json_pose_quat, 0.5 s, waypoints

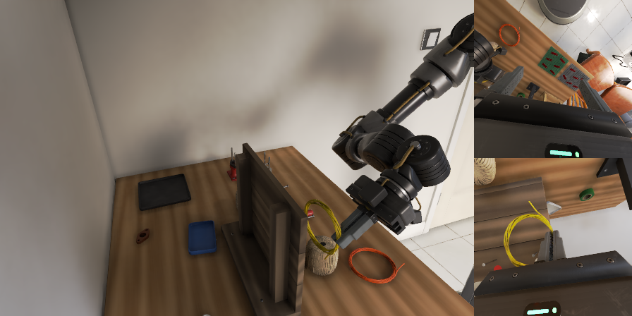R 618 -264 193, 77 -27 -58, 33 94 0, 3. L 457 -12 378, 0 0 -100, 0 100 0, 110. Base. Camera 1033 -63 597, -58 -67 -47, -74 67 -5
{"right": {"position": [0.618, -0.264, 0.193], "rotation": [0.453, 0.147, 0.876, -0.077], "gripper": 0.003}, "left": {"position": [0.457, -0.012, 0.378], "rotation": [0.001, 0.000, -1.000, 0.000], "gripper": 0.110}, "base": [0.000, 0.000, 0.000]}

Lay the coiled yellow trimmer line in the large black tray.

{"right": {"position": [0.494, -0.399, 0.174], "rotation": [0.333, -0.026, 0.905, -0.264], "gripper": 0.000}, "left": {"position": [0.457, -0.013, 0.378]}}
